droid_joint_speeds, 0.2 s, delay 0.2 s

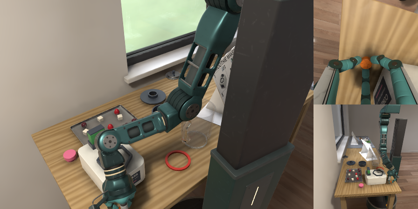R joints -93 16 75 40 -85 97, -11 394 19, 0 0 -100, 100 -9 0, 25, tips 0 -20 153, 19 11 153, -18 10 153. Torso joints 825. Base. Camera -451 487 742, 72 -36 -59, -46 -89 -2

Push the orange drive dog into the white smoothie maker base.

[0.00, 0.00, 0.00, 0.00, 0.00, 0.00, 0.96, 0.000, 0.025, -0.014, -0.031, -0.016, -0.022, 0.033, -0.018, -0.022, 0.000, 0.000, 0.000, 0.00]
